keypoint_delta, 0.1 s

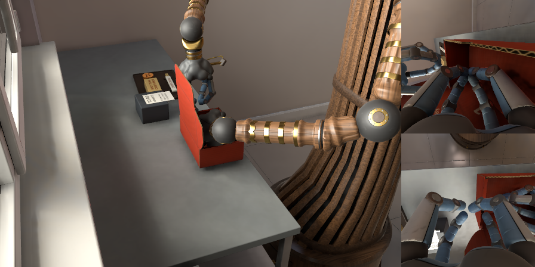R -10 782 1373, 7 99 -8, -46 -4 -89, 49, tips 0 -20 170, 14 0 166, 17 48 178, -15 0 166. L 21 821 1257, -19 52 83, 80 57 -17, 5, tips 0 14 178, 12 1 178, 1 -11 178, -11 2 178. Base. Camera 1675, 0 56 83, 100 0 0

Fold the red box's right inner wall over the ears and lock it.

R497510503505498514494501500t500480509i526500513m483489500r475500513 L500512488493492504501498501t500498499i496500498m502503498r503501498 B500500500
